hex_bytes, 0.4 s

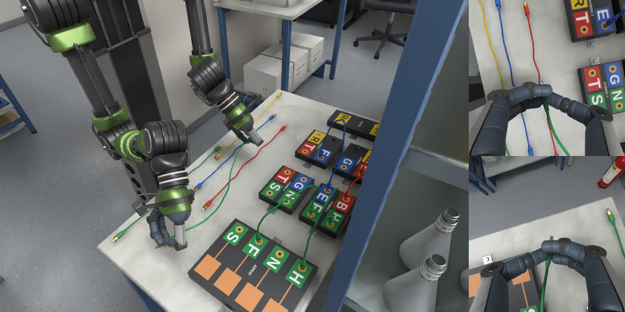R -196 598 364, -33 89 -31, -65 3 76, 0, tips 0 -5 128, 12 1 128, -12 13 132. L 8 594 689, 28 94 20, 59 0 -81, 0, tips 0 5 128, 12 -2 128, -12 -13 132. Base. Camera 689, -5 69 73, 100 7 0

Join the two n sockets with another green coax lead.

7165AC74F8B6645B00FFF8008008008008008008007F17EF7F69FB70A6F95C260BFF1800800800800800800800800800800800800
